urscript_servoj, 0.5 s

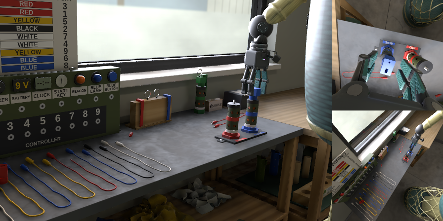R joints 155 61 -13 120 -83 -43 -133, 510 -542 170, 0 1 -100, 29 96 1, 61. Torso joints 844. Base. Camera 5 784 423, 54 -80 -24, -82 -57 5
servoj([2.7111, 1.0711, -0.2246, 2.1001, -1.4454, -0.7555, -2.3168])
rq_move(116)
set_torso([0.844])
set_base([0.000, 0.000, 0.0000])

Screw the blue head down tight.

servoj([2.7108, 1.0715, -0.2243, 2.0983, -1.4422, -0.7554, -2.3219])
rq_move(254)
